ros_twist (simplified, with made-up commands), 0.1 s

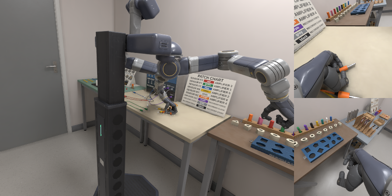R 243 -638 248, 30 32 -90, 42 -89 -18, 10, tips 17 29 106, 18 65 108, 6 43 74, -10 40 66, -21 39 59. L 422 4 -6, -30 -28 -91, -68 73 0, 1, tips 18 -35 103, 19 -59 105, 6 -44 72, -10 -40 64, -21 -39 57. Base. Camera -504 -718 496, 64 70 -30, 75 -66 6

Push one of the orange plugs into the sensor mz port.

right_twist: {linear: {x: 0.000, y: 0.000, z: 0.000}, angular: {x: 0.00, y: 0.00, z: 0.00}}
right_gripper: {position: 0.010}
right_thumb: {thumb_x: 0.000, thumb_y: 0.000, thumb_z: 0.000}
right_index: {index_x: 0.000, index_y: 0.000, index_z: 0.000}
right_middle: {middle_x: 0.000, middle_y: 0.000, middle_z: 0.000}
right_ring: {ring_x: 0.000, ring_y: 0.000, ring_z: 0.000}
right_little: {little_x: 0.000, little_y: 0.000, little_z: 0.000}
left_twist: {linear: {x: 0.000, y: 0.000, z: 0.000}, angular: {x: 0.00, y: 0.00, z: 0.00}}
left_gripper: {position: 0.000}
left_thumb: {thumb_x: 0.001, thumb_y: 0.022, thumb_z: 0.012}
left_index: {index_x: -0.001, index_y: -0.023, index_z: 0.012}
left_middle: {middle_x: 0.000, middle_y: 0.000, middle_z: -0.010}
left_ring: {ring_x: 0.000, ring_y: 0.000, ring_z: 0.000}
left_little: {little_x: 0.000, little_y: 0.000, little_z: 0.000}
cmd_vel: {linear: {x: 0.000, y: 0.000}, angular: {z: 0.00}}
